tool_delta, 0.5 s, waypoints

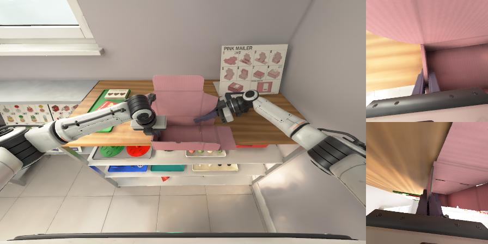R 69 456 426, -86 52 1, 0 2 -100, 3. L -128 488 358, 0 95 31, 100 0 0, 9. Base. Head 0 48. Camera 1356, 0 74 67, 100 0 0

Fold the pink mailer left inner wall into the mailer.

R499500490499500499527 L498500503500499499491 B500500500 E500500
